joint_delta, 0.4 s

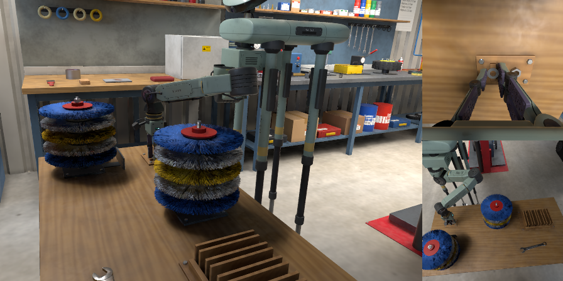R joints -82 104 95 133 83 77 -57, 566 97 31, 0 0 -100, 13 -99 0, 22. Torso joints 611. Base. Camera 773 1347 502, -32 -90 -31, -95 32 4

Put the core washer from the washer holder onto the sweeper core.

R477525445493444525517499 B500500500
